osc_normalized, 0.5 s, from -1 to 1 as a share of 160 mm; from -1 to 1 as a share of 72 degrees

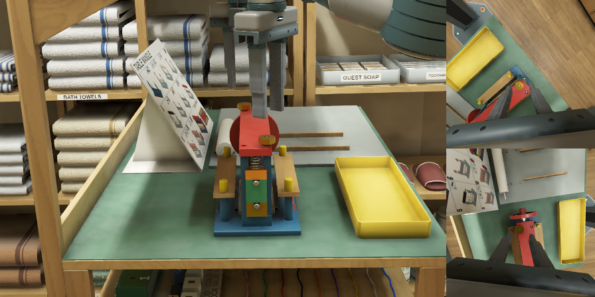R 732 -101 233, 0 0 -100, -97 24 0, 46. L 674 146 241, 0 0 -100, 50 87 0, 46. Base. Camera 639 1187 504, 11 -95 -31, -99 -10 -4

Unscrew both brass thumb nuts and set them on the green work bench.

[-0.006, 0.003, -0.002, 0.000, 0.000, 0.000, 0.29, -0.001, -0.006, -0.025, 0.000, 0.000, -0.002, 0.28, 0.000, 0.000, 0.000]
